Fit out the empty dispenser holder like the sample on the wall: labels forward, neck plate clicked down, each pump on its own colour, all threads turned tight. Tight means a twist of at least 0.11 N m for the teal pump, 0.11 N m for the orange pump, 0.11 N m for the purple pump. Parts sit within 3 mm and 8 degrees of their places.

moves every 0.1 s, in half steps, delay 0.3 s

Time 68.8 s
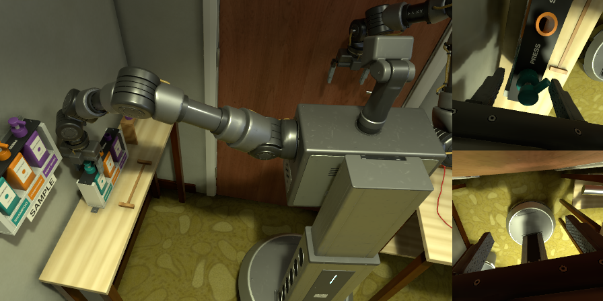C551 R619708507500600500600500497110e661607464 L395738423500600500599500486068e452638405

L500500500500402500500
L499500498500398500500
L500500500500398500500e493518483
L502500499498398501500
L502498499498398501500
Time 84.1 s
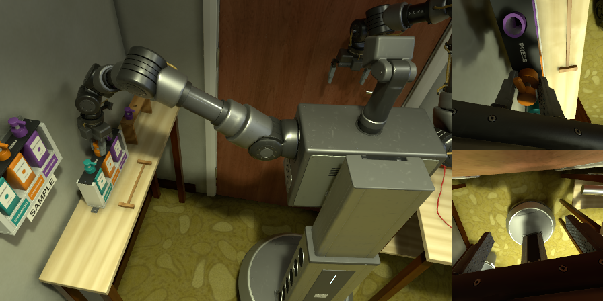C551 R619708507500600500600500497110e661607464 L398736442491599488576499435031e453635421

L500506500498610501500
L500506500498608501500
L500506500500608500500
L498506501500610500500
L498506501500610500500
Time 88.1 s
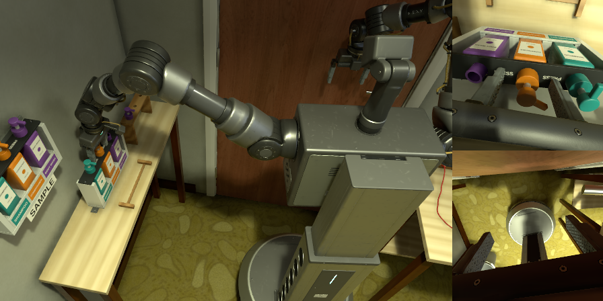C551 R619708507500600500600500497110e661607464 L398738442486599503480500402068e456630418

L501500497500392500500e486524515
L502500499500394500500
L502500499500394500500
L502500499500400500482
L502500499499428498500
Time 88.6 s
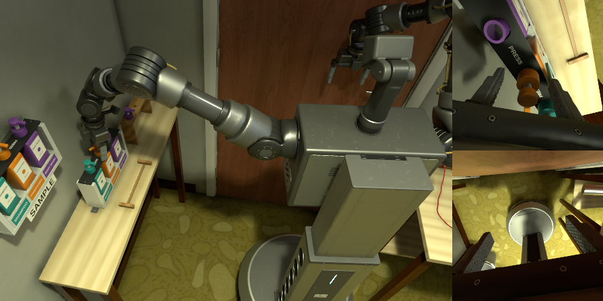C551 R619708507500600500600500497110e661607464 L397738442489599490570500429068e453635420

L500500500499462498460
L500500500498486501460
L502498499498496501460
L502498499500500500464
hold
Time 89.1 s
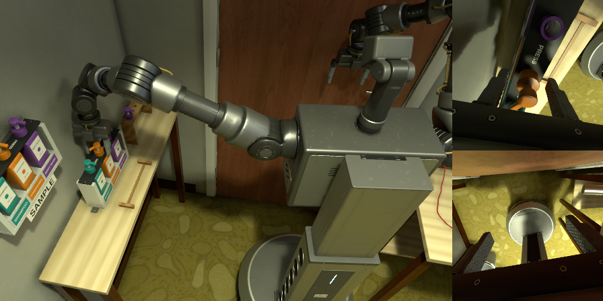C551 R619708507500600500600500497110e661607464 L398738442500599486600500494051e449641421

hold
L500498500500508500500
L500498500500546500500
L500500500500588500500
L500498500500610500500
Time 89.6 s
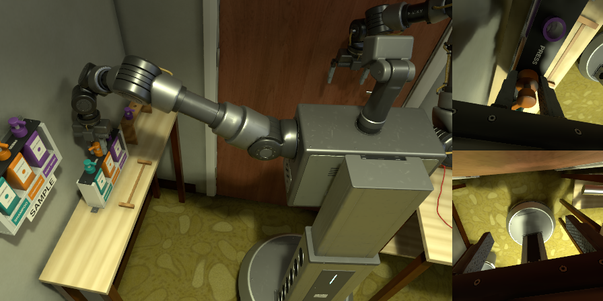C551 R619708507500600500600500497110e661607464 L398738442500599485600500496031e449642422

L500498500500612500500e522464495
L500500500500612500500
L500500500500612500500
L500500500500612500500
L500500500500612500500
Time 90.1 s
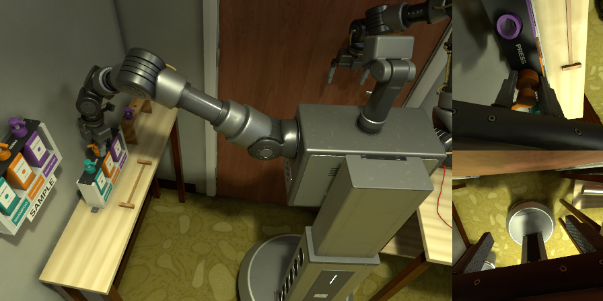C551 R619708507500600500600500497110e661607464 L398738442490599489571500429031e453635420

L500500500500612500500
L500498500500614500500e508490504
L500498500500612500500
L500500500500614500500
L501500502501612502500
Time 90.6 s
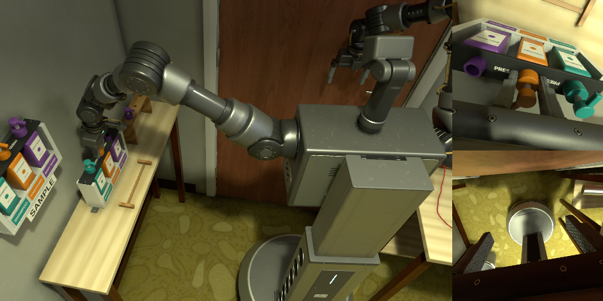C551 R619708507500600500600500497110e661607464 L398738442486599503476500403031e456630418

L500500500501614502500
L500500500501614502500
L502500499500612500500
L500500500500612500500
L500500500501612502500
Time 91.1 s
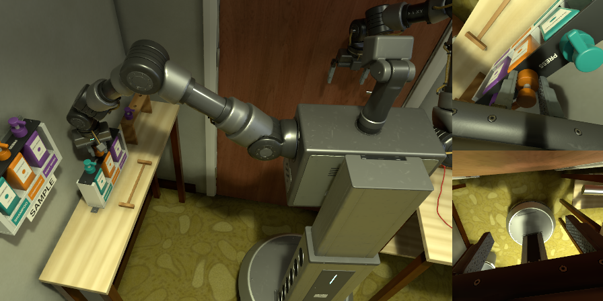C551 R619708507500600500600500497110e661607464 L398738442496599514404500471031e456631421

L502500499501612502500
L502498499501604502500
L500500500500566500500
hold
hold
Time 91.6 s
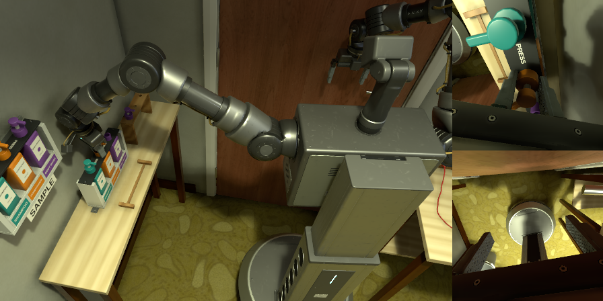C551 R619708507500600500600500497110e661607464 L398738442510599510427500568031e453637429

L500500500503502501500
hold
hold
L500500500500500500500
hold
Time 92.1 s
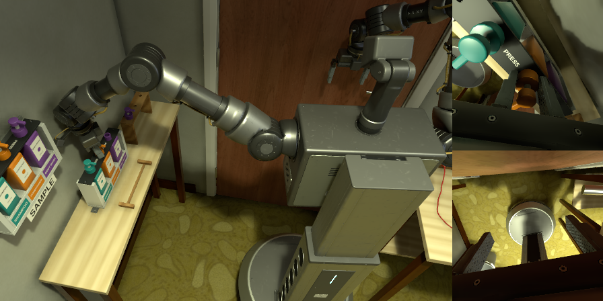C551 R619708507500600500600500497110e661607464 L398738442513599507449500586031e452639432

L500498500500512500500
L500498500500534500500
L500498500500538500500
L500498500500522500500
hold
hold
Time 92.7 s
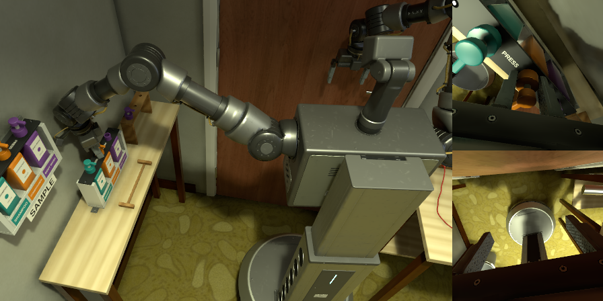C551 R619708507500600500600500497110e661607464 L398738442514599506459501591031e452640433

hold
hold
L503498501
hold
hold
L503498501500504500523
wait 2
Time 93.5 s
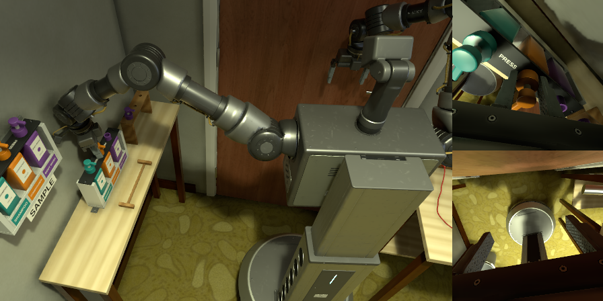C551 R619708507500600500600500497110e661607464 L398738442514599504466501594031e452640434

hold
hold
hold
L500482500
L500450500
L501426502501498502500
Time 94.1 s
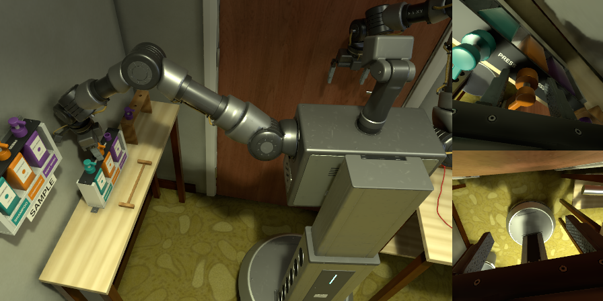C551 R619708507500600500600500497110e661607464 L398738442514599504468501595054e452640435

L503418503500494500500
L507428515500482500500
L510450532500466500500
L514474552500448500500
L519492567500430500500
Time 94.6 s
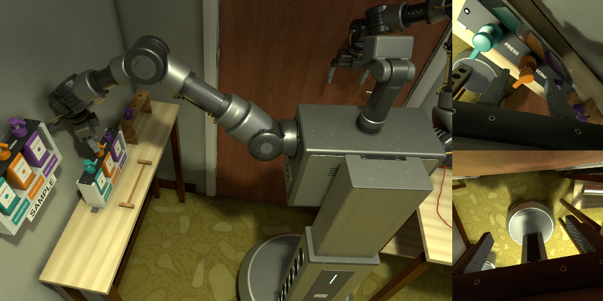C551 R619708507500600500600500497110e661607464 L398725442514599505466500594054e456633432

L522502577500416500500
L525512580500412500500
L525518580502412499500
L523524581502412499500
L521526581500412500500
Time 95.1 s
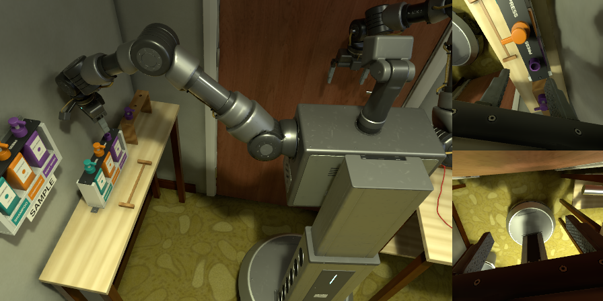C551 R619708507500600500600500497110e661607464 L402718457509599511423500564054e462626433

L523528579500412500500
L523528579501412502500
L524530576500412500500
L520528569500420500500e504518547
L516526558500434500500
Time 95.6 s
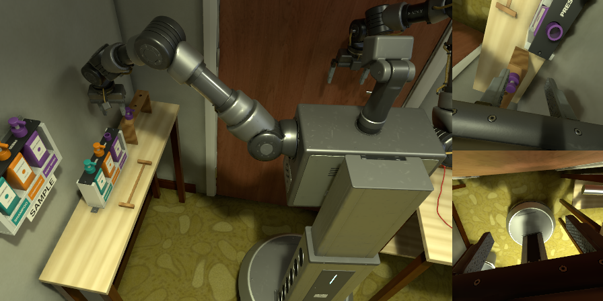C551 R619708507500600500600500497110e661607464 L408725478499599515401500489054e464625438

L512518538500456500500
L505508517500480500500
hold
hold
hold
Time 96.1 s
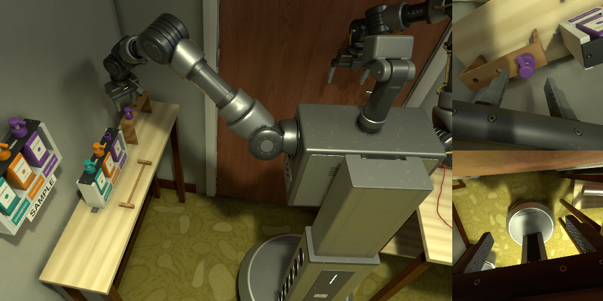C551 R619709507500600500600500497110e661607464 L413732495490599510427500431054e465630449

hold
hold
L502502499
hold
hold
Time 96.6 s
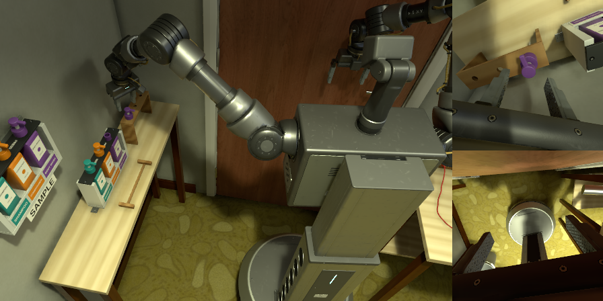C551 R619708507500600500600500497110e661607464 L413732495490599510429500430054e465630449

hold
L499520498
L499540496
L499552496502502499500
L500550500
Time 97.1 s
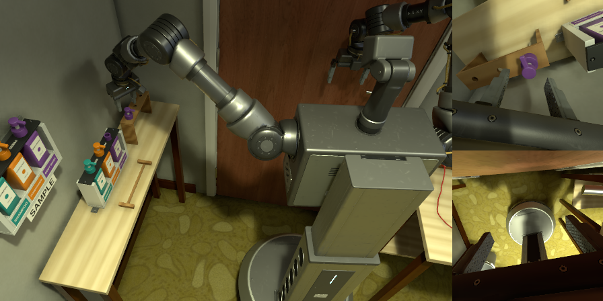C551 R619708507500600500600500497110e661607464 L413732495490599510429500430054e465630449

L500542500500500500500
L500528500501500502460
L502514499501500502460
L503504501500500500460
L500498500500500500460
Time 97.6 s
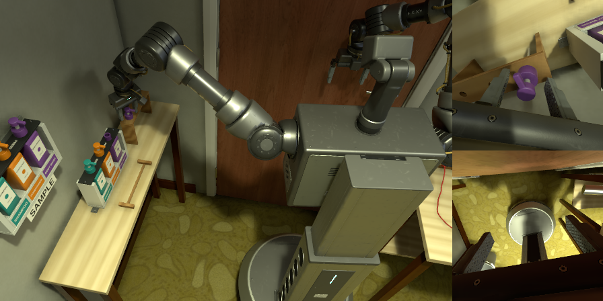C551 R619708507500600500600500497110e661607464 L413745495490599511428500430054e460637451

L500498500500500500465
hold
L500494500500496500500
L500466500500482500500
L499430498500464500500
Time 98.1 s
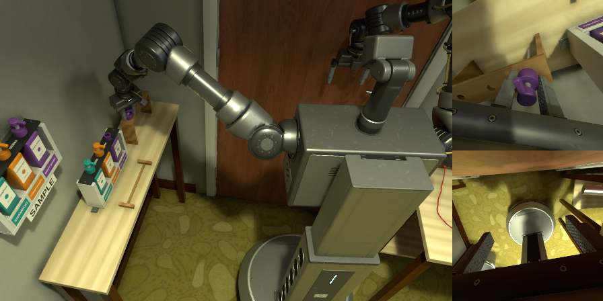C551 R619708507500600500600500497110e661607464 L413746495490599511428500430031e460638451

L501402497500450500500
L501390497500442500500
L499390498498440501500
L499402496498438501500
L494424489500430500500
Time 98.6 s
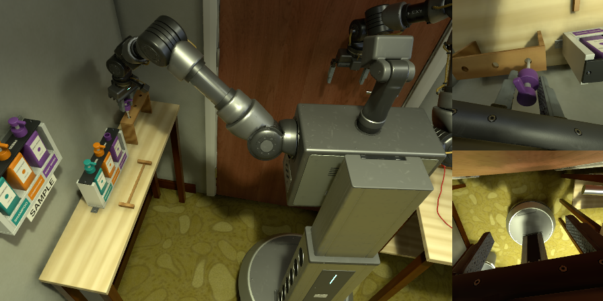C551 R619708507500600500600500497110e661607464 L413730494487599508451501413031e463631448

L492444480500422500500
L490460468499414498500
L487472460499410498500
L484480455498408501500
L483484453498408501500
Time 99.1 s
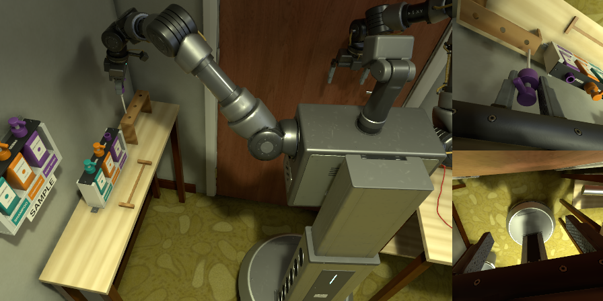C551 R619708507500600500600500497110e661607464 L412709491485599499513501401031e470623447

L485486452500408500500
L487488452500408500500
L486490450497408499500
L484492450497408499500
L486492454500408500500e484522503
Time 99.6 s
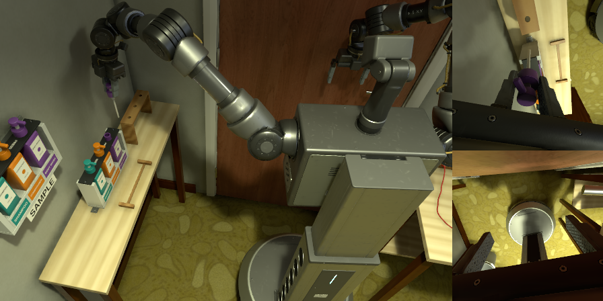C551 R619709507500600500600500497110e661607464 L408704479491599488583501444031e467625446

L486494454500408500500e483522499
L486496454500410500500e479526500
L487500458500412500500e480524496
L489506466500424500500e482516491
L492506473498440501500e486512490
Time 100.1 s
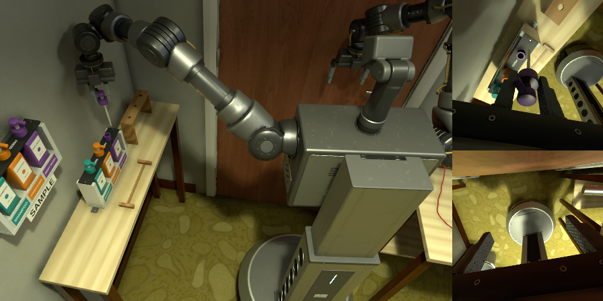C551 R619708507500600500600500497110e661607464 L404702467504599486597500526031e463631447

L495504485498466501500e492506494
hold
hold
L502498499500500500500
L500502500
